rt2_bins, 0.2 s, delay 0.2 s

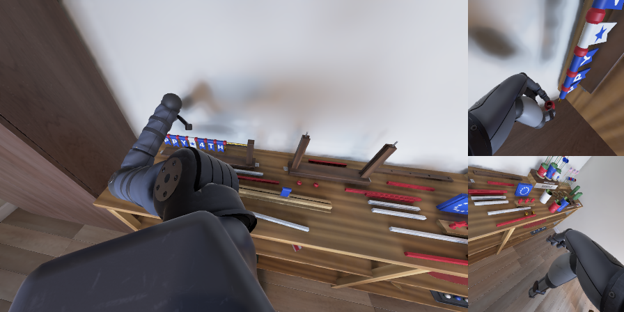R 511 -200 1177, 0 0 -100, 100 0 0, 96, tips 15 -12 123, 21 106 124, 4 106 125, -13 107 122, -28 104 102. L -34 788 1041, -72 23 -65, -51 -82 28, 8, tips 16 -30 124, 16 -61 125, 7 -45 63, -10 -43 55, -22 -41 51. Base. Head 70 46. Camera 78 76 1488, 24 65 -72, 94 -34 0

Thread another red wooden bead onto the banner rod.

0 128 128 128 128 128 128 0 128 128 128 128 128 128 128 128 128 128 128 128 128 128 128 109 143 113 134 135 128 255 128 128 128 128 128 128 128 128 128 128 128 128 128 128 128 128 128 128 128 128
